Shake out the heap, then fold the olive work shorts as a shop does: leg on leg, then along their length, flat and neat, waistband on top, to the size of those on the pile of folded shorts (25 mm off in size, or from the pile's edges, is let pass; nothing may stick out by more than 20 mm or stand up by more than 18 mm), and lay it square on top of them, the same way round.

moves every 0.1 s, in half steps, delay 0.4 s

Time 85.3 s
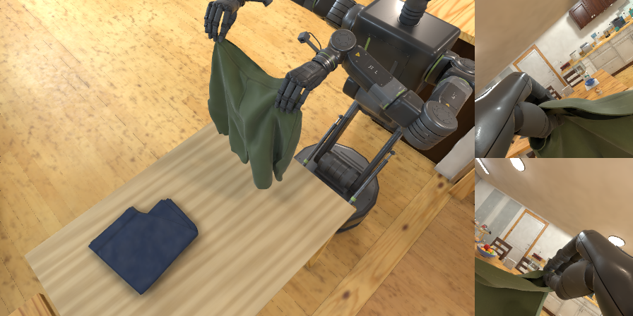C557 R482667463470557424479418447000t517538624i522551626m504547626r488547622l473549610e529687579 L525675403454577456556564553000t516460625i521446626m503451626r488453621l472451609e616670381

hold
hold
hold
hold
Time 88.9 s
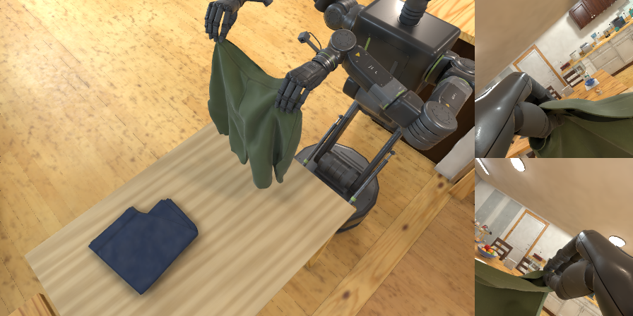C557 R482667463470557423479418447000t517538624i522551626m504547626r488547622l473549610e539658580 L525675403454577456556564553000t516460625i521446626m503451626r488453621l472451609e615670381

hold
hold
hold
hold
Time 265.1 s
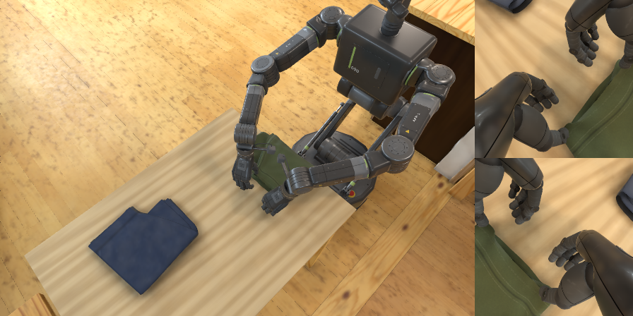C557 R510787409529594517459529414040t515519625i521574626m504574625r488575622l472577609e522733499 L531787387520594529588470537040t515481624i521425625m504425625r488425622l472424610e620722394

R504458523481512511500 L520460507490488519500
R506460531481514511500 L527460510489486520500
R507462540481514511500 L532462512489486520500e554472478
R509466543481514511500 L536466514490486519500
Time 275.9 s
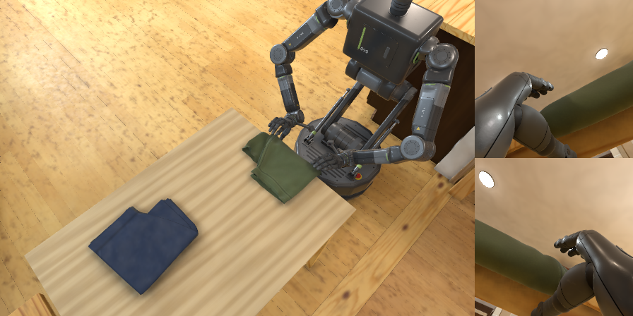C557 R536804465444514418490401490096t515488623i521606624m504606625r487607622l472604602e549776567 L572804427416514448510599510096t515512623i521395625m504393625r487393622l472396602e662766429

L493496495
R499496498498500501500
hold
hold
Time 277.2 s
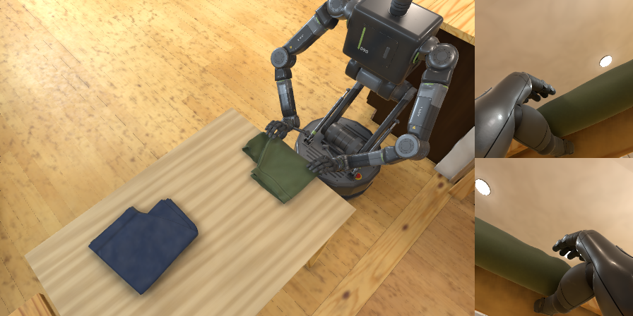C557 R533801461444509418494400494076t515504624i521594625m504595625r488596622l473597606e549776564 L568801425415508448506600506074t515496625i520408627m504405625r487405622l472403606e660766430

R508486509t500499500i500500499r500495500l500494500 L511488507i500504500m500505500r500505500l500504500
R508486509502500499500t501510499i500496500m500499500r500494500l500494500 L509486508501500497500t499500500m500501500r500505500l500505500
R508486509501500497500t500501500i500498500m500498500r500498500l500498500 L508486507501500497500t500492499i500504500m500504499r500507500l500507500
R507486508501500497500t500506499i500496500m500497499r500496500l500496500 L508486507503500498500t500499500i500502500m500501500r500501500l500501500
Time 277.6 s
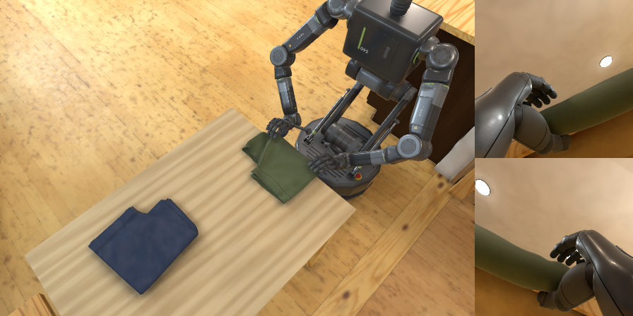C557 R535799463444509418493400493054t515512624i521581625m504581625r488582621l473585609e548775566 L570799426415509448506600506055t515488624i521417625m504418625r488417622l473415610e661765428

R507488508503500498500t499497500i500501500m500499500r500501500l500501500 L508488507503500498500t500493500i500504500m500503500r500503500l500503500
R507490508503500498500 L507488505t500503500i500501500m500499500r500498500l500498500
R507490508502500496500i500501500e491492508 L507490505502500496500t500503500
R507490508502500496500t500499500 L508492507t500505500i500499500m500499500
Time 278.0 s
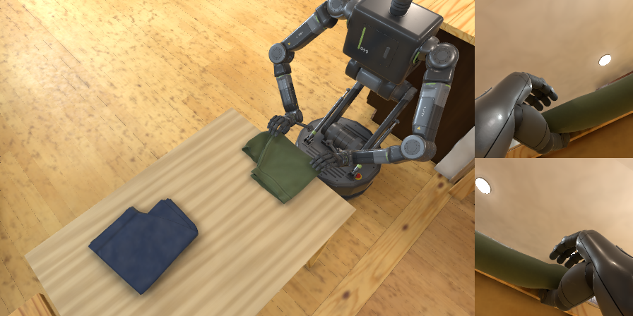C557 R536797465444511418492401492049t515516624i521579625m504580625r488579621l473581609e547774569 L572797427415511448508599508047t515483624i521420625m504421625r488422622l473420609e663763426

R507490508502500496500 L507492505502500496500
R507492508503500498500 L507492505503500498500
R506494506503500498500 L507494505503500498500t500499500
L505496504
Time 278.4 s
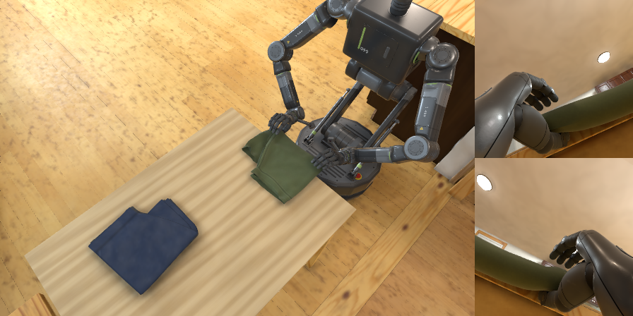C557 R537795466444515418489401490051t515514624i521579625m504580625r488579621l473582609e545773571 L573795429416514448511599510050t515486624i521421625m504421625r488421622l473419610e665762425

hold
hold
Rt500503500i500497500m500497500r500497500l500498500 Lt500497500i500503500m500503500r500503500l500501500
R503500501t500505500i500495500m500495500r500495500l500495500 L501500502t500495500i500505500m500505500r500505500l500504500
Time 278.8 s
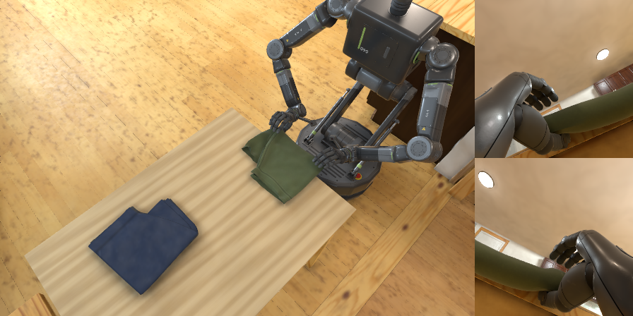C557 R538795467444517419488402488051t515514624i521579625m504580625r488579621l473582609e544772573 L574795429416516448512599512050t515486624i521421625m504421625r488421622l473418609e667761424

R503502501498500501500m500495500r500495500 L504502502t500495500i500505500r500506500
R504502502t500504500i500496500m500495500r500495500l500495500 L504504502498500501500t500495500i500505500m500505500r500506500l500504500
R503502501497500502500t500504500i500496500m500495500r500495500l500495500 Lt500496500i500505500m500505500r500506500l500504500
R503502501t500504500i500496500m500495500r500495500l500495500 L501502502497500502500t500496500i500505500m500505500r500506500l500504500
R503504501t500504500i500496500m500495500r500495500l500495500 L501504502t500496500i500505500m500505500r500506500l500504500
R503504501499500503500t500504500i500496500m500495500r500495500l500495500 L504504502499500503500t500496500i500505500m500505500r500506500l500504500
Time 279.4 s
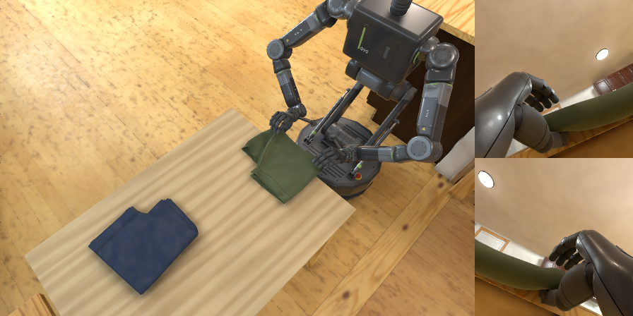C557 R538795467444516418488401488041t515518624i521574625m504574625r488574622l472576609e545772573 L574795429416516448512599511041t515482624i521426625m504426625r488427622l473422609e667761424

R503502501t500504500i500496500m500495500r500495500l500495500 L504502502499500503500t500496500i500505500m500505500r500506500l500504500
R504502500498500504500t500504500i500496500m500495500r500495500l500495500 L503502501t500496500i500505500m500505500r500506500l500505500
R505502501t500504500i500496500m500495500r500495500l500495500 L501504502498500501500t499495500i500505500m500505500r500506500l500505500
R504504502498500501500t500505500i500496500m500495500r500495500l500495500 L503504501498500501500t499495500i500505500m500505500r500506500l500505500
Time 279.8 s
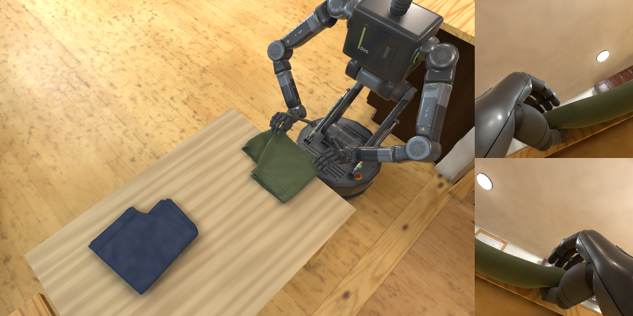C557 R539796467444514418489401490031t515522624i521569625m504568625r488568622l472570609e546773572 L574797429416514448510599510030t515478624i521432625m504433625r488434622l472428609e666762425

R503502501t500505500i500496500m500495500r500495500l500495500 L503502501498500501500t500495500i500505500m500505500r500506499l500506500
R503500501498500501500t500505500i500496500m500495500r500495500l500495500 L501500502498500501500t500495500i500506500m500505500r500506499l500506500
Rt500505500i500496500m500495500r500495500l500495500 Lt500495500i500506500m500505500r500506500l500506500
Rt500505500i500496500m500495500r500495500l500494500 Lt500494500i500506500m500505500r500505500l500506500
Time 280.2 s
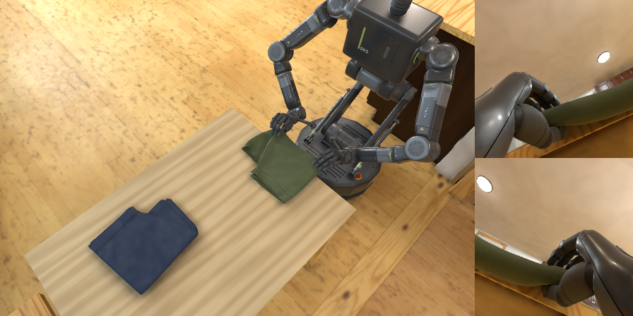C557 R539797467444513418491401491023t515526624i521565625m504563625r488562622l472564609e546774571 L574797430415513448510599509021t515474624i521438626m504438625r488441622l472433610e666763426

Rt500506500i500495500m500494500r500495500l500494500 Lt500493500i500506500m500506500r500505500l500506500
Rt500506500i500495500m500494500r500495500l501494500 Lt500492499i500507499m500506499r500505499l500506500
Rt500507500i500495500m500493499r500495500l501494500 Lt499491499i500508498m500507499l501506500
Rt500508500i500494500m500492499r500495500 Lt499496499m500507499l501506500
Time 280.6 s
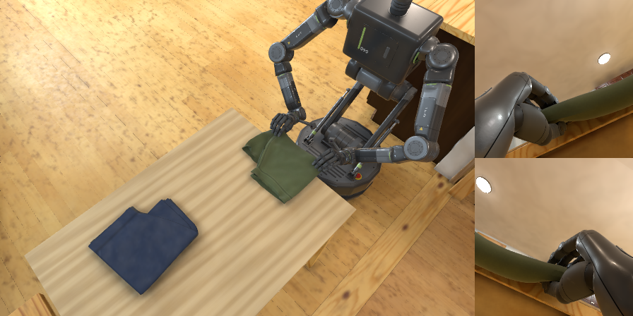C557 R539797467444512418491401492012t515531625i521560625m504557626r488556622l472558609e547774571 L574798430415512448509599508011t515470625i521444626m504443626r487447622l472440610e665764426

Rt500504499i500493499 Lt500487496i499508497m501504498
Ri500492499m500496498 Lt503469488i498517493m501508495
Rt500508498m500494497 Lt505454477i497525488m501512493
Rt502527492i499489496m501491495 Lt506452473i497528485m501514492
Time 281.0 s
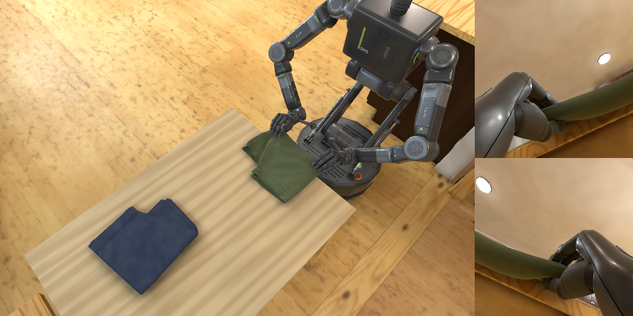C557 R539797467444512418491401492006t515534626i521556626m504553627r487550622l472551610e547774571 L575798430415512448509599508005t515468626i521448626m503448626r487452622l472448610e665764426

Rt505542482i498482491m501486493
Rt507552471i497475487m502483490 Lt507452473i497528485
Ri497474486
hold
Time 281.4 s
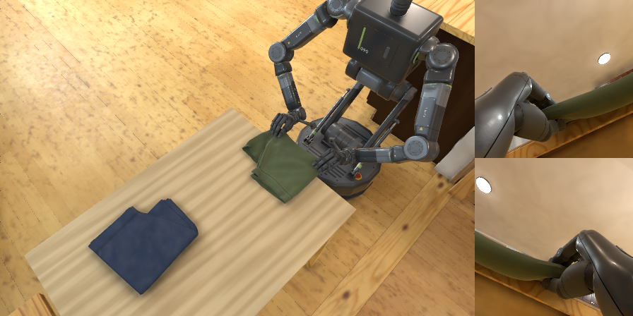C557 R539797467444512418491401492005t515533626i522553626m504552628r487548622l473549609e547774571 L575798430415512448509599508002t515466625i521449626m502449626r487453621l473451610e665764426

R500498500i498473486m503481489
R499492498502500496500 L500490500503500498500
R496482498506500494500 L498482497506500494500
R493470495508500491500 L496470493508500491500e509470476
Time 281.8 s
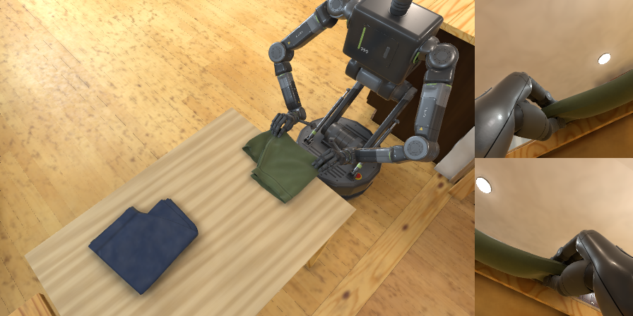C557 R539797467444512418491401492003t515536626i522554626m502553628r487548622l473549609e547774571 L575798430415512448509599508002t517465625i522448626m506448626r487453621l473451610e665764426

R492462493512500489500 L493462492512500489500e512462472
R491456492514500488500 L491456492512500489500e514460471
R491454492513500486500 L491454489511500487500
R491454492511500487500 L491454489513500486500
R488452491511500487500 L490452490514500488500
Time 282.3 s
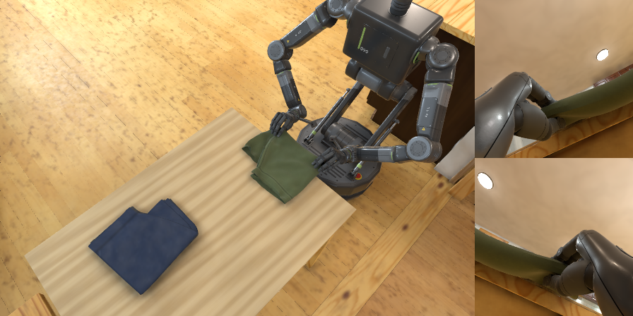C557 R538794466445518419487402487003t515536626i521554626m504553628r487549622l473549609e544771573 L574794429416518449514598513002t517465625i522448626m506448626r487453621l473451610e667759422

R487450489514500488500 L489450488514500488500
R486448487513500486500e474468503 L488448486513500486500e512454477
R485444486514500485500 L485442486514500485500e512450477
R485444486514500485500 L485442486514500485500e510450481
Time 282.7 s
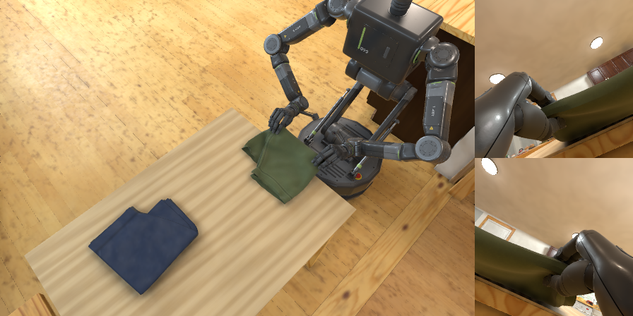C557 R536786464447531421477405478003t515536626i521554626m504553628r487548622l473549609e540766577 L572786427419531451523595522002t516465625i522448626m506448626r487453621l473451610e671751417

R484440484514500485500 L484440484514500485500e510450481
R482438485514500485500 L483440482514500485500e506448483
R484440484514500485500 L483442482514500485500e505450485
R481438483513500486500 L483438482514500485500e504448486
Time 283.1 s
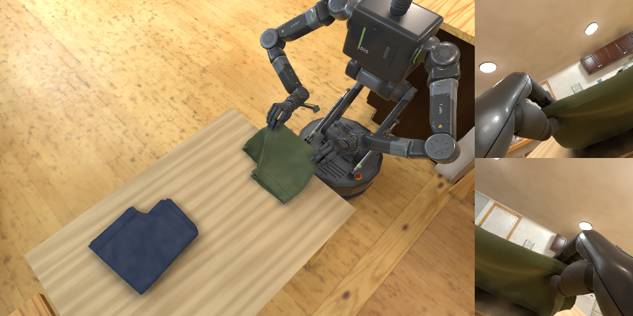C557 R533776461451544425468411469003t515536626i521554626m504553628r487548622l473549609e535760577 L569776424422544455532589531002t516465625i522448626m506448626r487453621l473451610e673742413

R481442483513500486500 L484440484513500486500e502450487
R481440483514500488500 L481440483513500486500e497448490
R481440483514500488500 L480438481514500488500e498448492
R480440481513500486500 L480440481514502488500e497448495
